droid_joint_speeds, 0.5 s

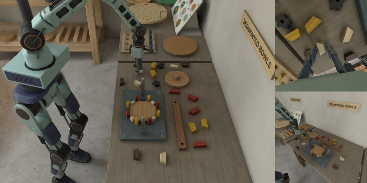R joints -37 53 3 94 -4 33 41, 441 335 31, 1 1 -100, 3 -100 -1, 39. Torso joints 440. Base. Camera 802 -863 1042, -21 69 -69, 96 29 0

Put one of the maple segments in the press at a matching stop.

[0.00, 0.00, 0.00, 0.00, 0.00, 0.00, 0.00, 0.91, 0.000, 0.000, 0.000, 0.000]
